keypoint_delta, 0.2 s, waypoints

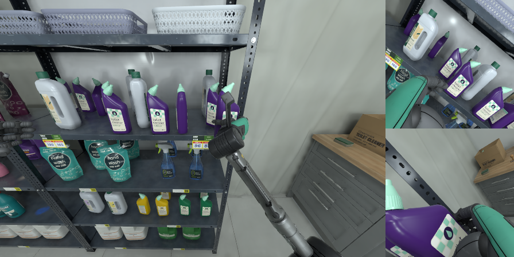R 132 203 458, -23 25 94, 97 0 24, 80, tips 14 -1 126, 20 93 126, 3 93 126, -13 94 122, -27 92 108. L -386 147 242, 80 26 55, 57 1 -82, 96, tips 15 17 121, 21 -110 121, 4 -112 123, -13 -112 119, -28 -109 99. Base. Camera 299, 0 46 89, 100 0 0

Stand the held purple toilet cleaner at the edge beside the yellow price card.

R457509525538501518513501493t502522502i500487501m500490499r500496500l500501500 L501499500499501500499502500t500501500i500501500m500500500r500501500l500500500 B500500500
